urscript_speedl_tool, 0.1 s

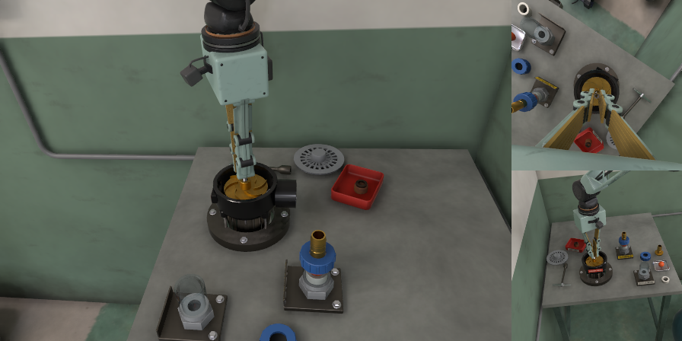R -53 475 635, 0 100 1, -29 -1 96, 12. Camera 1426, -4 61 79, 100 6 0

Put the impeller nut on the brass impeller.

speedl(in_tool([0.006, 0.001, 0.031, 0.00, 0.00, 0.00]), a=5)
rq_move(254)
